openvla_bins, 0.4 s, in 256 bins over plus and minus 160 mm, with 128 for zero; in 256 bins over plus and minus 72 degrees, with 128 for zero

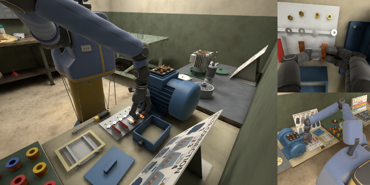R 8 131 786, -3 86 51, 68 -36 64, 11, tips 0 -18 159, 15 16 160, -15 15 160. Camera 534, 2 -86 -51

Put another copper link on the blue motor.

128 129 128 128 128 128 0 128 130 127 128 126 127 128 126 127
